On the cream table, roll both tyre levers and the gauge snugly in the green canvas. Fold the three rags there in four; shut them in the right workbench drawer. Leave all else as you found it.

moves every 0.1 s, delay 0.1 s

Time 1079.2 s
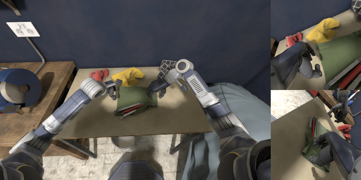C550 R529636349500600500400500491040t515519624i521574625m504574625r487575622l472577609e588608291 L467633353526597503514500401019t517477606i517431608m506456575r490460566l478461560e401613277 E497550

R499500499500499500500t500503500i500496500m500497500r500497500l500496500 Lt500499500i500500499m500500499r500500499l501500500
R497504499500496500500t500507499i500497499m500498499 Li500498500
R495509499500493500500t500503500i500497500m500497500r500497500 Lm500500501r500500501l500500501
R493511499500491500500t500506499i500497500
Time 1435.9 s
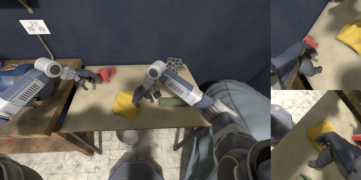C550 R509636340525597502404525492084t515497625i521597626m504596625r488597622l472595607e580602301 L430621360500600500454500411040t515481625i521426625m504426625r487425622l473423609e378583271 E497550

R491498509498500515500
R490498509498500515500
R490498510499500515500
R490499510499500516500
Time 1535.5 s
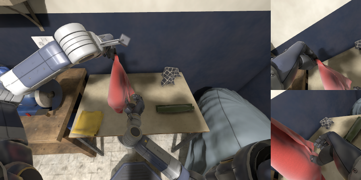C550 R490632343449534579584500554029t515525624i521569625m504570625r488569622l473572609e553637244 L475569357516591538505537407000t508457623i518451625m504447626r487453621l472451609e397565301 E497550

R499499497t500504500i500496500m500496500r500495500l500495500
R499499497500501500500t500504500i500496500m500496500r500495500l500495500
R499500497i500496500m500496500r500495500l500495500
Rt500504500i500496500m500496500r500495500l500495500
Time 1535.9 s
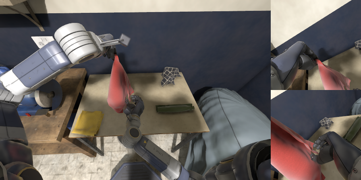C550 R490632343450534579584500554020t515530624i521564625m504565625r488562622l473566609e553637244 L475569357516591538505537407000t508457623i518451625m504447626r487453621l472451609e397565301 E497550

R500499498t500504500i500496500m500496500r500495500l500495500
Ri500495500m500496500r500495500l500494500
Rt499504500i500495500m500496500r500495500l500494500
Rt499504500i500495500m500496500r500495500l500494500
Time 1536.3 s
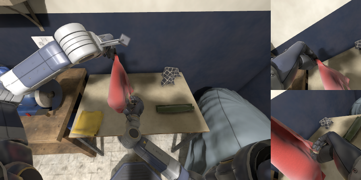C550 R490631342450534579584500554011t515534624i521559625m504560625r488557622l472559609e552637244 L475569357516591538505537407000t508457623i518451625m504447626r487453621l472451609e397565301 E497550

Rt500504500i500495500m500496500r500495500l500494500
Rt500504500i500495500m500496500r500496500
Rt500504500i500495500m500495500r500495500l500494500
Rt500504500i500495500m500495500r500495500l500495500
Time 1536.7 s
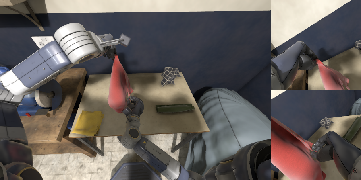C550 R490631342450534579584500554000t515539624i521553626m504554625r488550622l472552610e552637244 L475569357516591538505537407000t508457623i518451625m504447626r487453621l472451609e397565301 E497550

Rt500505500i500494499m500495500
Rt500506500i500494498m500495500
Rt500507499m500495500r500499500
Rm500499499
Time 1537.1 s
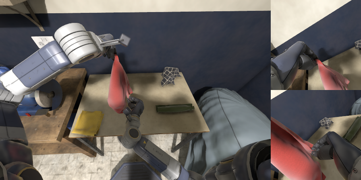C550 R490631342450534579584500554000t515539626i522552626m503551626r488548622l472549610e552637244 L475569357516591538505537407000t508457623i518451625m504447626r487453621l472451609e397565301 E497550

Rt502515495i499491497m501497498
Rt503523491i498487495m501495497
Rt503525489i498485494m501493497
hold
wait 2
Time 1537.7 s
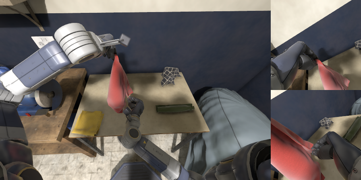C550 R490631342450534579584500554000t515542625i523551626m504551626r488547622l472549610e553637244 L475569357516591538505537407000t508457623i518451625m504447626r487453621l472451609e397565301 E497550

hold
hold
hold
hold
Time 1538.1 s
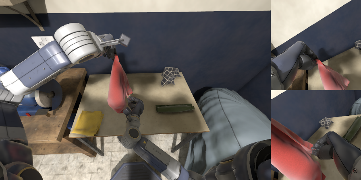C550 R490631342450534579584500554000t515542625i523551626m504551626r488547622l472549610e553637244 L475569357516591538505537407000t508457623i518451625m504447626r487453621l472451609e397565301 E497550

hold
hold
hold
hold
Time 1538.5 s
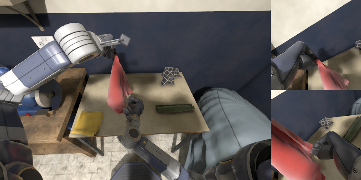C550 R490631342450534579584500554000t515542625i523551626m504551626r488547622l472549610e553637244 L475569357516591538505537407000t508457623i518451625m504447626r487453621l472451609e397565301 E497550

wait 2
R505498503500497497500 L501500501
R509496506499495494500 L501501504500500499500
R511495507499494493500 L500502505
R512495507499493493500e515499506 L499502505500500499500
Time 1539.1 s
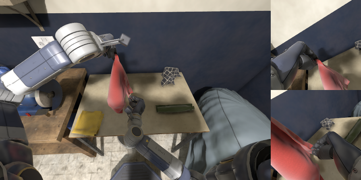C550 R492631344448538576582496558000t515542625i523551626m504551626r488547622l472549610e556637245 L475570358517591538505537407000t508457623i518451625m504447626r487453621l472451609e397566301 E497550

R513495508500494492500e516498507 L498501504
R512494507500494492500e513498505 L497501504500500499500
R514494507499494493500e512498503 L496502504
R515494508499494493500 L496502503500501499500
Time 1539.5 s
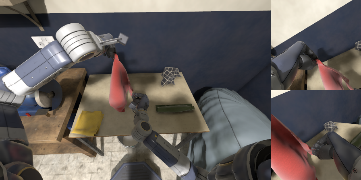C550 R497629348446545571575487565000t515542625i523551626m504551626r488547622l472549610e562636247 L473571361518591537505537407000t508457623i518451625m504447626r487453621l472451609e396568300 E497550

R515493508500494492500 L495503503
R515492507500494492500 L494504503501500499500
R516491507499494493500 L493504502
R516490507499494493500 L493505501500501499500
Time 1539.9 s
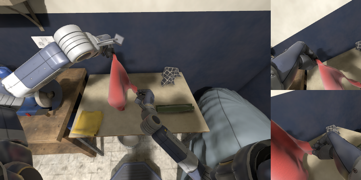C550 R503626351445552565566480572000t515543625i523551626m504551626r488547622l472549610e567635248 L471573363519591538505537407000t508457623i518451625m504447626r487453621l472451609e394570298 E497550

R515489507499494492500 L492506501
R515488507500494492500 L492507500500500499500
R515487507500494493500 L492508499
R515486506500494493500 L492509499500500499500
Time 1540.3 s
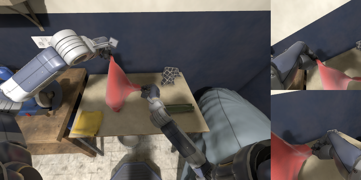C550 R510622355446559559556473578000t515543624i523551626m504551626r488547622l472549610e572633252 L467576363521590537505537407000t508457623i518451625m504447626r487453621l472451609e391575294 E497550

R513486506499494492500 L491510498500501499500
R512485506499494492500 L491511498500501499500e492509488
R511484505500494493500 L492511497500500499500
R510483505500494493500 L493511496
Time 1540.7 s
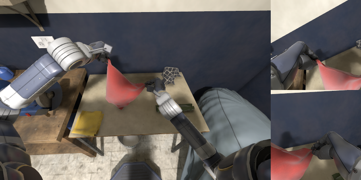C550 R516616357448566554545469583000t515543624i523551626m504551626r488547622l472549610e582628261 L464581363523590537505537407000t508457623i518451625m504447626r487453621l472451609e388579289 E497550

R508483504499494492500 L493511496500500499500
R507484503499494492500 L494512496
R506484503500494493500 L494511496500501499500
R504484503500494493500 L495510495
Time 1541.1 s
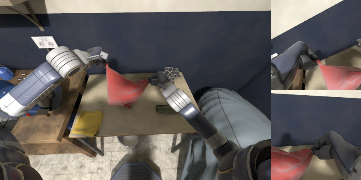C550 R520608359451573548532465588000t514543624i523551626m504551626r488547622l472549610e591619270 L460587362524590537505537407000t508457623i518451625m504447627r487453621l472451609e386584284 E497550

R502485502499493492500 L495510494500500499500
R502486501499494492500 L496510494501500499500
R502487500500494493500 L497509494e496507490
R500488499500494493500 L497508494500501499500
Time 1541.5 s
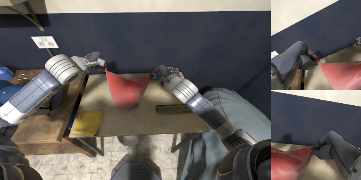C550 R520603360455579543521463590000t514543624i523551626m504551626r488547622l472549610e597610277 L459591360526589538505538407000t508457623i518451625m504447627r487453621l472451609e384589280 E497550

R499489499499494493500 L497507494
R498489499499494492500e510476516 L497507493500500499500
R498490498500494492500 L496506493500500499500
R498491497500494493500 L496505494500500498500
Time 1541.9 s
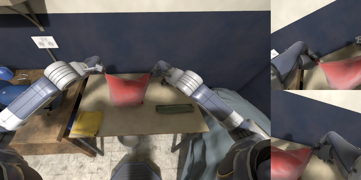C550 R520599360461584538508462592000t514544624i523551626m504551626r488547622l472549610e601600284 L457594358527589537505537407000t508457623i518451625m504447627r487453621l472451609e383592275 E497550

R498493497499494493500 L496504494
R498494497499494493500 L496503494
R499496497500496495500
R500498498 L500500498500501500500
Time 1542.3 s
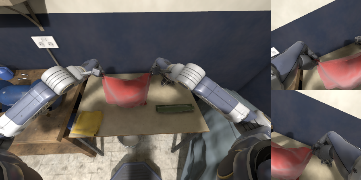C550 R519596359467588534496463593000t514544624i523551626m504551626r488547622l472549610e603594287 L456596356528588537506537407000t508457623i518451625m504447627r487453621l472451609e382594272 E497550

hold
hold
hold
hold
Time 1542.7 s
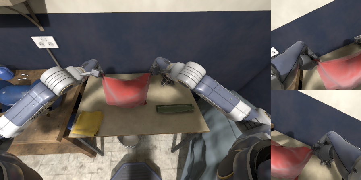C550 R519596359467588534495463593000t514544624i523551626m504551626r488547622l472549610e603594287 L456596356529588537505537407000t508457623i518451625m504447627r487453621l472451609e382594272 E497550

hold
hold
hold
hold
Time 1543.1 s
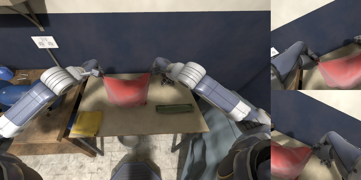C550 R519596359467588534495463593000t514544624i523551626m504551626r488547622l472549610e603594287 L456596356529588537505537407000t508457623i518451625m504447627r487453621l472451609e382594272 E497550

hold
hold
hold
hold
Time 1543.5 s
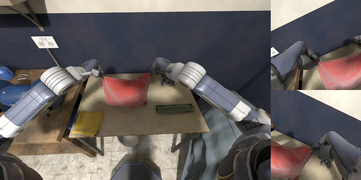C550 R519596359467588534495463593000t514544624i523551626m504551626r488547622l472549610e603594287 L456596356529588537505537407000t508457623i518451625m504447627r487453621l472451609e382594272 E497550

hold
hold
hold
hold
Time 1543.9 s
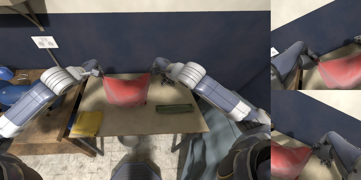C550 R519596359467588534495463593000t514544624i523551626m504551626r488547622l472549610e603594287 L456596356529588537505537407000t508457623i518451625m504447627r487453621l472451609e382594272 E497550

hold
hold
hold
hold
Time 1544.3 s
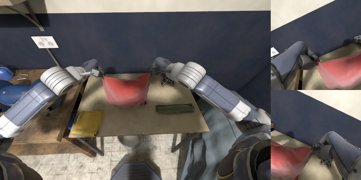C550 R519596359467588534495463593000t514544624i523551626m504551626r488547622l472549610e603594287 L456596356529588537505537407000t508457623i518451625m504447627r487453621l472451609e382594272 E497550

hold
hold
hold
hold
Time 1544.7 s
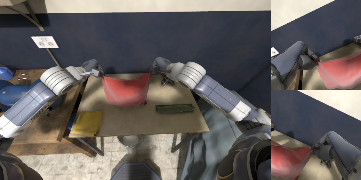C550 R519596359467588534495463593000t514544624i523551626m504551626r488547622l472549610e603594287 L456596356529588537505537407000t508457623i518451625m504447627r487453621l472451609e382594272 E497550

hold
hold
hold
hold
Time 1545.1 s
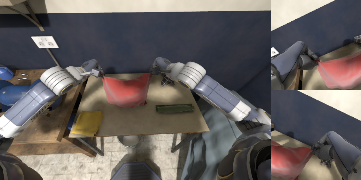C550 R519596359467588534495463593000t514544624i523551626m504551626r488547622l472549610e603594287 L456596356529588537505537407000t508457623i518451625m504447627r487453621l472451609e382594272 E497550

hold
hold
hold
hold
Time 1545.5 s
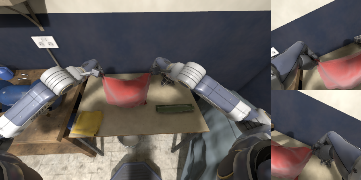C550 R519596359467588534495463593000t514544624i523551626m504551626r488547622l472549610e603594287 L456596356529588537505537407000t508457623i518451625m504447627r487453621l472451609e382594272 E497550

hold
hold
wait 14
R501499499 L499499498
R502499499 L497499498
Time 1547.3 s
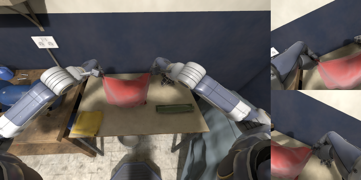C550 R519596359467588534495463593000t514544624i523551626m504551626r488547622l472549610e603594287 L456596356529588537505537407000t508457623i518451625m504447627r487453621l472451609e382594272 E497550

R503499499 L497500499
R503499499 L498500499
R503500499 L498500498
R503500499 L497499498
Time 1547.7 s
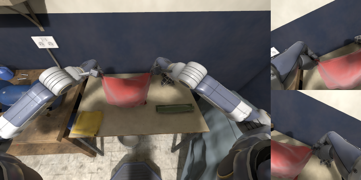C550 R521596359467588534496463593000t514544624i523551626m504551626r488547622l472549610e603595286 L454596356529588537505537407000t508457623i518451625m504447627r487453621l472451609e382594271 E497550

hold
hold
hold
hold
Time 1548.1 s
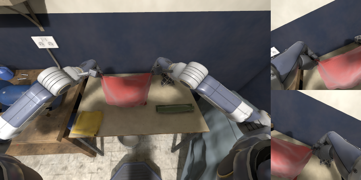C550 R521596359467588534495463593000t514544624i523551626m504551626r488547622l472549610e603595285 L454596355529588537505537407000t508457623i518451625m504447627r487453621l472451609e381594270 E497550

hold
hold
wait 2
R500499499
hold
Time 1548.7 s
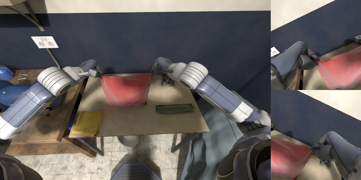C550 R521596359467588534495463593000t514544624i523551626m504551626r488547622l472549610e603595286 L454596355529588537505537407000t508457623i518451625m504447627r487453621l472451609e381594270 E497550

hold
hold
hold
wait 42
R496498508 L497498509
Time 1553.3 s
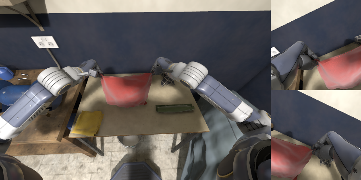C550 R521596359467588534495463593000t514544624i523551626m504551626r488547622l472549610e603595286 L454596355529588537505537407000t508457623i518451625m504447627r487453621l472451609e381594270 E497550

R492496517500500499500 L493497518500499501500
R490496522500501498500e490488520 L491496522e500490511
R491497522e490488519 L491496522500500501500e500490510
R491496520501501499500e490490517 L491496521e501491510
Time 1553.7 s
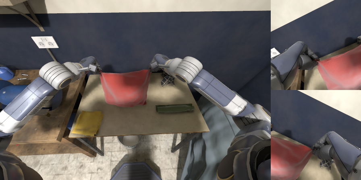C550 R518595367469589534495463593000t514544624i524551626m504551626r488547622l472549610e600590293 L451595363527589537505537407000t508457623i518451625m504447627r487453621l472451609e382591274 E497550

R492496519501500498500 L492496520501499501500e502492510
R495497517500500498500 L495497517500499501500
R498499515499501499500 L499499515499499501500
R499500514499501499500 L499500514499499502500
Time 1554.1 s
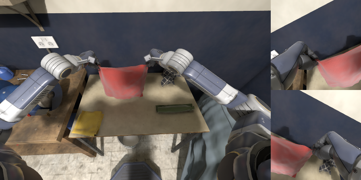C550 R515594376472590533495464593000t514544624i524551626m504551626r488547622l472549610e596587299 L448594373526590536505536407000t508457623i518451625m504447627r487453621l472451609e383587279 E497550

R499500514499501499500 L500500514499499502500
R499499514499501499500 L500500514499499501500
R499499513499500498500 L499500513499500501500
R500501507 L500501507499500501500
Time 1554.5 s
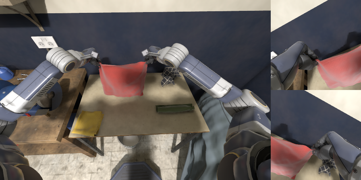C550 R515594383474591532495466594000t514544624i524551626m504551626r488547622l472549610e593585302 L448595380523591534505534406000t508457623i518451625m504447627r487453621l472451609e385585283 E497550

R501502500 L500502500
R501503497 L501502497
R500503496 L501502496
R500505492499500500500 L501505492499500500500
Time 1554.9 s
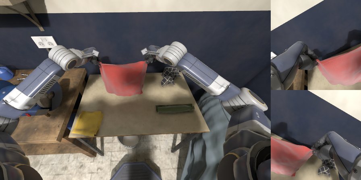C550 R515596383474591532495466594000t514544624i524551626m504551626r488547622l472549610e593585302 L448596380523591534505534406000t508457623i518451625m504447627r487453621l472451609e385586283 E497550

R501507489498501500500 L500507488
R502507487498501500500 L500507486498500500500e496503493
R501507486498500500500e504501496 L501507486498500500500e497501495
R501507486498500499500 L502506487498500500500
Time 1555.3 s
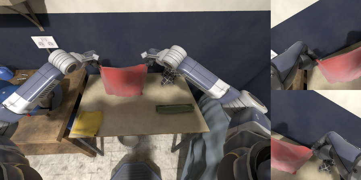C550 R515599378474592529496469595000t514544624i524551626m504551626r488547622l472549610e594587300 L448599374523592532505531405000t508457623i518451625m504447627r487453621l472451609e384587280 E497550

R501506486498500498500 L501507487497500501500
R501507487497500498500 L501507487497499502500
R501507487497500499500 L501507487498499502500
R500507487498500499500 L501507487498500501500
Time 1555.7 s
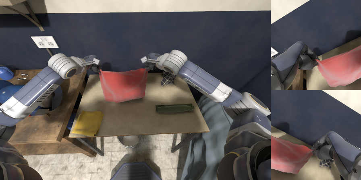C550 R515602372476594526495473596000t514544624i524551626m504551626r488547622l472549610e595588299 L448603369521594529505528404000t508457623i518451625m504447627r487453621l472451609e383588278 E497550

R501507487498501498500 L502507486497500501500
R501508486 L501508486
R501510487498500499500 L501509487498500500500
R501511487498500500500 L501510487498500500500e498502494
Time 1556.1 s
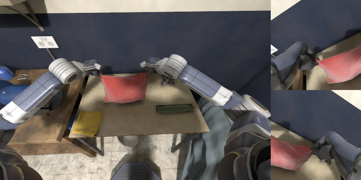C550 R516606367478595523495475597000t514544624i524551626m504551626r488547622l472549610e596591297 L448606364520595526505525403000t508457623i518450625m504447627r487453621l472451609e383591276 E497550

R501511487498500500500 L501511487498500500500
R501511486498500500500e504504494 L501511487498500500500
R501510487498500500500 L501511487498500500500
R501510487498500500500 L501510487498500500500
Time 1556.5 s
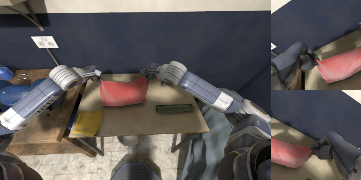C550 R516611362478595521495478597000t514544624i524551626m504551626r488547622l472549610e597593294 L449611359520595523505523403000t508457623i518450625m504447627r487453621l472451609e382593272 E497550

R501510488 L501510487
R501506492 L501506492499500500500
R500502496499499500500
R500500499
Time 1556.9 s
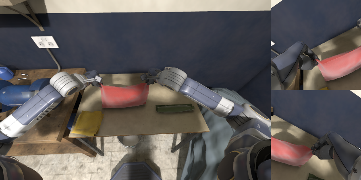C550 R516614358478596519495479598000t514544624i524551626m504551626r488547622l472549610e598595292 L449614355520596521505521402000t508457623i518450625m504447627r487453621l472451609e382595270 E497550

hold
hold
hold
L500499498
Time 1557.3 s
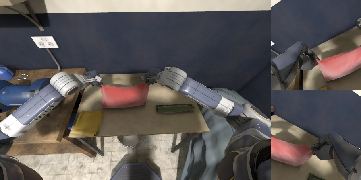C550 R516614358478596519495480598000t514544624i524551626m504551626r488547622l472549610e598595292 L449614355520596521505521402000t508457623i518450625m504447627r487453621l472451609e382595270 E497550

hold
hold
hold
hold
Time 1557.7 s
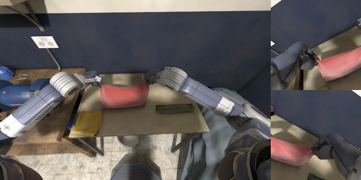C550 R516614358478596519495480598000t514544624i524551626m504551626r488547622l472549610e598595292 L449614355520596521505521402000t508457623i518450625m504447627r487453621l472451609e382595270 E497550

hold
hold
hold
hold
hold
